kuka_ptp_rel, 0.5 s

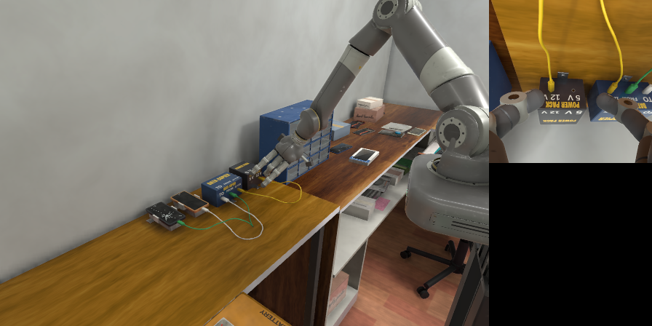R joints 46 45 24 115 -1 -7 -110, 638 -206 106, 54 0 -84, 13 99 8, 64, tips 0 -44 170, 30 120 161, 0 43 172, -30 125 157. Torso joints 879. Base. Camera 199 854 661, 43 -80 -41, -88 -47 -1

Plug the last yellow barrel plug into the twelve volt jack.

PTP_REL {A1 -9.35, A2 -8.60, A3 -2.31, A4 11.18, A5 15.63, A6 -10.07, A7 3.64}
GRIP(64.3)
SET_thumb({thumb_x 0.0, thumb_y -0.4, thumb_z -0.3})
SET_index({index_x 0.0, index_y -2.8, index_z 2.4})
